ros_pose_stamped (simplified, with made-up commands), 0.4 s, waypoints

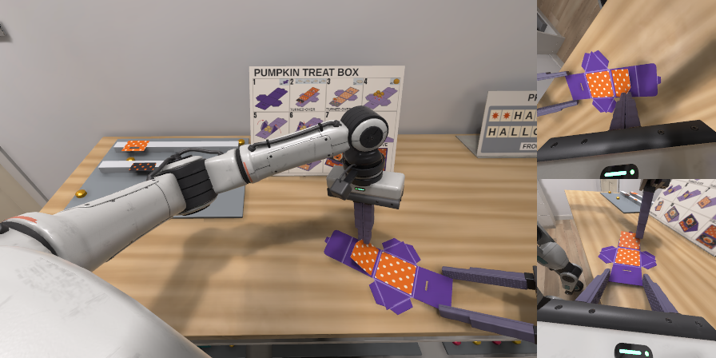R 491 -148 18, -1 85 -53, 100 1 0, 75. L 519 24 35, 0 -27 -96, 0 96 -27, 0. Base. Head 31 43. Camera 141 43 499, 63 38 -68, 52 -86 0
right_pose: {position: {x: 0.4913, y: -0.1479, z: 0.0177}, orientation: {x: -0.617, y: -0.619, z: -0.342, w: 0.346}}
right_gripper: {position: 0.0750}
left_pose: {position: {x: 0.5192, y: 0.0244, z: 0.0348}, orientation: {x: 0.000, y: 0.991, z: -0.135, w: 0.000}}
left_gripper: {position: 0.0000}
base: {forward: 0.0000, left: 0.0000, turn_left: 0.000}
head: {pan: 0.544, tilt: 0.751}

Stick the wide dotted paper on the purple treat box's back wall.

right_pose: {position: {x: 0.4914, y: -0.1481, z: 0.0173}, orientation: {x: -0.616, y: -0.618, z: -0.344, w: 0.347}}
right_gripper: {position: 0.0703}
left_pose: {position: {x: 0.5194, y: 0.0230, z: 0.0249}, orientation: {x: 0.000, y: 1.000, z: -0.004, w: 0.000}}
base: {forward: -0.0001, left: 0.0001, turn_left: 0.000}
head: {pan: 0.543, tilt: 0.751}
